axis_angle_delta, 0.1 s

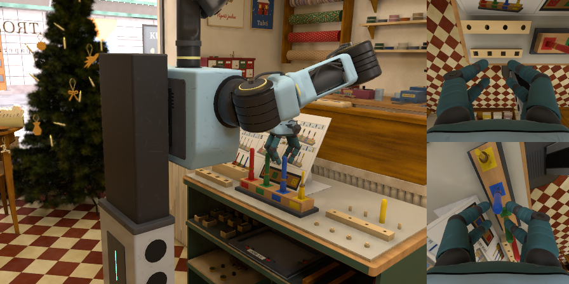R 404 -16 159, 0 0 -100, -95 32 0, 24, tips 19 -20 131, 19 20 131, -19 19 131, -19 -19 131. L 371 282 195, 0 -1 -100, 0 -100 1, 30, tips 18 23 131, 19 -23 131, -19 -23 131, -19 23 131. Base. Camera -482 -801 481, 59 77 -23, 79 -61 1

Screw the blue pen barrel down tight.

right position: -1.2 0.0 0.0; rotation: 0.00 0.00 1.00 37.5; gripper: 2.4; thumb: 0.0 0.0 0.0; index: 0.0 0.1 0.0; middle: 0.0 0.1 0.0; ring: 0.0 0.0 0.0
left position: 0.0 0.0 0.0; gripper: 3.0; thumb: 0.0 0.1 0.0; index: 0.0 0.0 0.0; middle: 0.0 0.0 0.0; ring: 0.0 0.0 0.0
